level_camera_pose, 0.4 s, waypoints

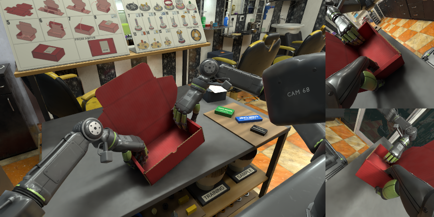R 87 409 589, 4 100 3, -82 5 -57, 9, tips 16 38 123, 21 63 125, 4 63 125, -12 63 121, -28 65 110. L -100 485 473, 10 99 6, -87 12 -48, 5, tips 13 -35 125, 21 -55 123, 4 -54 121, -15 -51 117, -25 -49 105. Base. Camera 1366, -2 49 87, 100 3 0
R522602397504600503418505443009t500500500i500500500m500500500r500500500l500500500 L475621368510599506413512452005t500500500i500500500m500500500r500500500l500500500 B500500500

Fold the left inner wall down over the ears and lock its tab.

R522604398503600503417504445008t500501500i500497499m500499499r500495498l501492499 L474622367510599506413511451000t503476491i500504499m500503498r504511494l501500499
